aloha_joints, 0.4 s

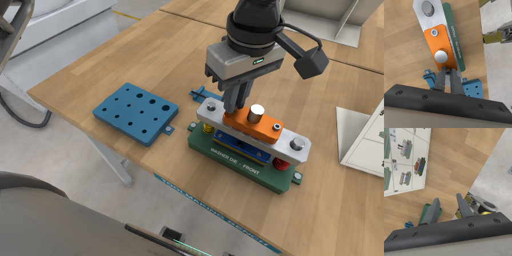R joints 135 80 -106 132 -66 105 119, 280 -300 217, 1 0 -100, -91 -42 -1, 41. L joints 104 23 -93 110 102 -87 134, 364 34 144, 0 -1 -100, -74 67 -1, 13. Torso joints 401. Base. Head 20 54. Camera 108 25 404, 55 20 -81, 34 -94 0
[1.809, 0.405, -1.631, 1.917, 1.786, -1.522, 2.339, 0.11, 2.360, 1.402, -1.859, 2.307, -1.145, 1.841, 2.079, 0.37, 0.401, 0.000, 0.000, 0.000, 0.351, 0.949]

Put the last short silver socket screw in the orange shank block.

[1.802, 0.406, -1.629, 1.918, 1.780, -1.524, 2.287, 0.00, 2.360, 1.402, -1.859, 2.306, -1.145, 1.841, 2.079, 0.37, 0.401, 0.000, 0.000, -0.001, 0.351, 0.949]
